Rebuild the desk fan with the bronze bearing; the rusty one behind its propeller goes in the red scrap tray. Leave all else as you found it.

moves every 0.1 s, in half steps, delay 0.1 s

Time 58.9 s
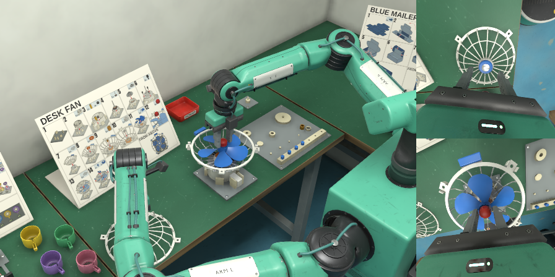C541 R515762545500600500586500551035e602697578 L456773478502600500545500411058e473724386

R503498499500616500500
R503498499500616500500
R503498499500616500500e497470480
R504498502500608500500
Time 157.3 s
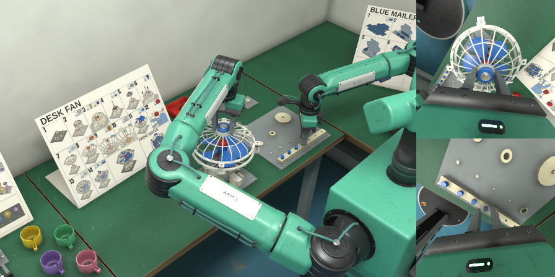C541 R585786576500600500505500600022e674719601 L516749544501600499406501533041e480710459

L502508496
L501508498
L499508497
L499508497
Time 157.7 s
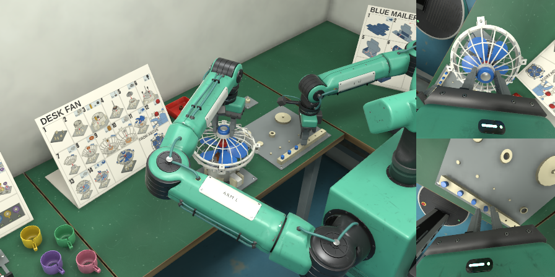C541 R585786576500600500505500600022e674719601 L516751544501600499406501533041e480711459

L501508498
L502508496
L502508496
L499508497
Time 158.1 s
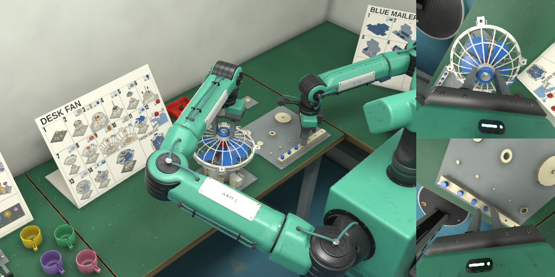C541 R585786577500600500505500600022e674719601 L516753544501600499405501533041e480712459

L500508496
L502504496
hold
hold
R499504497 L501502498500500500517
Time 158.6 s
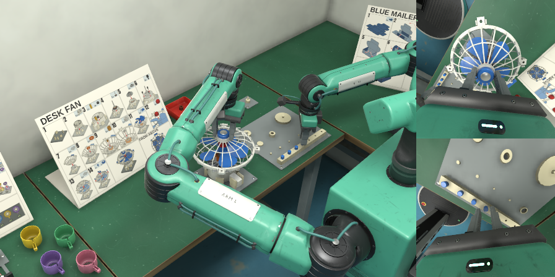C541 R585786576500600500505500600022e674719601 L516754544501600499406501533041e479713459

R499508497
R500508500
R501506498
R501504498
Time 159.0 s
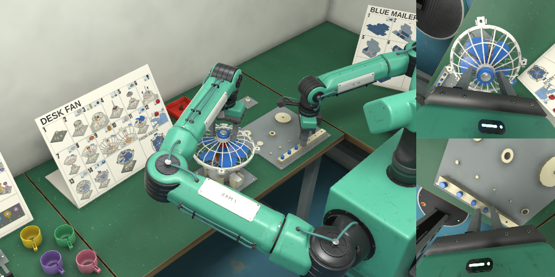C541 R585788577500600500505500600022e674719601 L516755544501600499406501533058e479714459

R501500498500500500478 L502496496
L499482497
L499466497502498501500
L497458492504488495500
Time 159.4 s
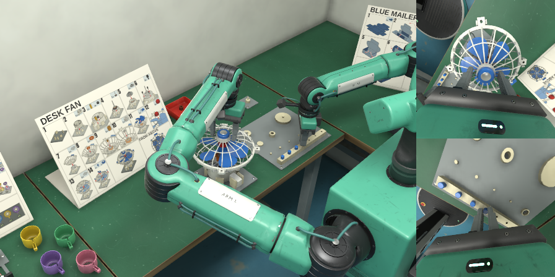C541 R585789577500600500505500600011e674720601 L516754544501600499406501533058e480713459

L488458487509472489500
L475472477514444476500e473508439
L466488467518420462486e461524409
R500486496 L464498462515410452500e461542400
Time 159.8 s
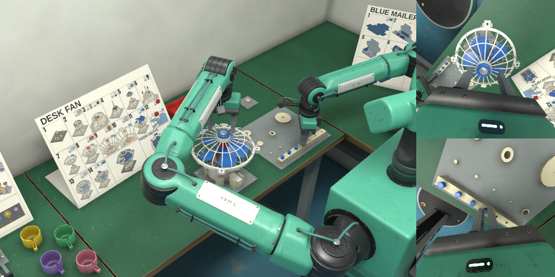C541 R586789577500600500505500600010e674720601 L514746542510599507401509510058e477712452

R498472495 L463500463509408445500e467548396
R490458492 L463502463502412441500e475550401
R479446483 L463504463498416436500e483552404
R460438466 L463506463494420431500e490550403
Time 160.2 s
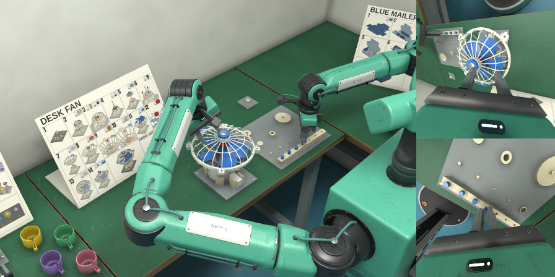C541 R585783576500600500505500600010e674718601 L505746534535589529427546449044e469721429

R440438452 L463510463487426426500e496546408
R428440443 L463516463482432422500e503548419
R426444442 L464522466477438419500e506546422
R428446443 L466524467474444416500e508542437
